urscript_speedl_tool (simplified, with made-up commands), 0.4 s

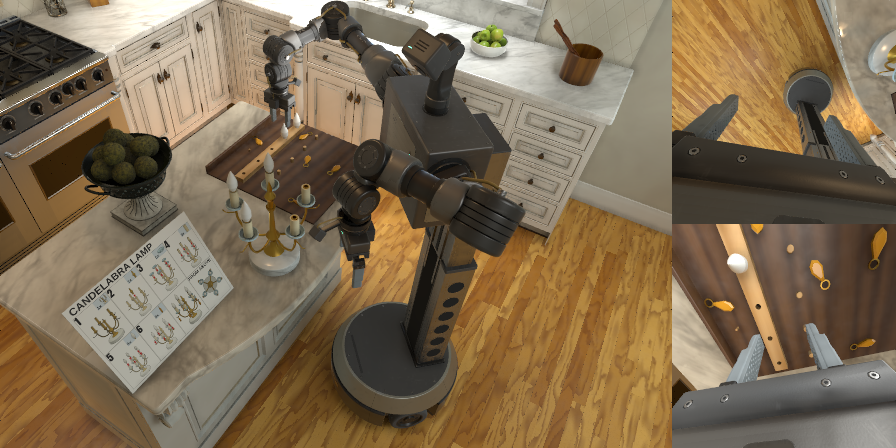R -166 1146 1617, 0 100 -1, 84 -1 -55, 55. L 65 900 737, 0 100 0, -21 0 98, 110. Base. Camera 1341, 3 73 69, 100 -4 0

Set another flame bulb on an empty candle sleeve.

right: speedl(in_tool([0.164, -0.106, 0.111, 0.01, 0.01, -0.16]), a=5)
right: rq_move(128)
left: speedl(in_tool([0.000, 0.000, 0.000, 0.00, 0.00, 0.00]), a=5)
left: rq_move(0)
set_base([0.000, 0.000, 0.000])
